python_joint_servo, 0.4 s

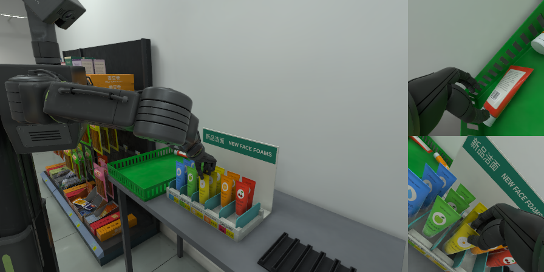R joints 89 42 -115 113 39 -43 68, 508 -88 159, 4 2 -100, 87 49 4, 3, tips 12 31 105, 20 47 105, 5 46 105, -9 36 47, -18 35 43. L joints 40 61 -63 77 16 -48 72, 561 509 67, 8 26 -96, -86 -47 -20, 44, tips 12 -11 105, 20 -67 105, 5 -68 105, -9 -33 55, -18 -33 50. Torso joints 828. Base. Camera 253 -796 535, 32 90 -28, 94 -33 1
right.servo_j([1.553, 0.733, -2.007, 1.964, 0.675, -0.758, 1.188])
right.gripper.move(0.003)
right.move_thumb(0.012, 0.031, 0.105)
right.move_index(0.020, 0.047, 0.105)
right.move_middle(0.005, 0.046, 0.105)
right.move_ring(-0.009, 0.036, 0.047)
right.move_little(-0.018, 0.035, 0.043)
left.servo_j([0.693, 1.059, -1.103, 1.336, 0.276, -0.843, 1.257])
left.gripper.move(0.044)
left.move_thumb(0.012, -0.011, 0.105)
left.move_index(0.020, -0.067, 0.105)
left.move_middle(0.005, -0.068, 0.105)
left.move_ring(-0.009, -0.033, 0.055)
left.move_little(-0.018, -0.033, 0.050)
torso.move(0.828)
base.move(0.000, 0.000, 0.000)

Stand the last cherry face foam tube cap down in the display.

right.servo_j([1.552, 0.732, -2.008, 1.962, 0.673, -0.756, 1.188])
right.gripper.move(0.000)
right.move_thumb(0.012, 0.044, 0.100)
right.move_index(0.018, 0.041, 0.103)
right.move_middle(0.004, 0.039, 0.101)
right.move_ring(-0.009, 0.037, 0.047)
right.move_little(-0.018, 0.036, 0.043)
left.servo_j([0.748, 1.031, -1.093, 1.287, 0.427, -0.917, 1.174])
left.move_thumb(0.012, -0.010, 0.105)
left.move_middle(0.006, -0.068, 0.106)
